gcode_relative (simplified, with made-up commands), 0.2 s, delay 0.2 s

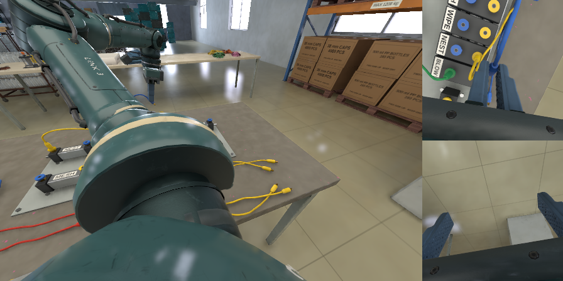R 335 -471 266, 34 0 -94, 0 100 0, 110. L 44 711 183, -25 -1 -97, -7 100 1, 11. Base. Head 68 39. Camera 62 79 418, 29 72 -63, 93 -38 0

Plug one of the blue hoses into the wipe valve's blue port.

T2 G91 G1 X-9.6 Y-7.4 Z-12.5 A-0.5 B7.8 C0.0 S0.0
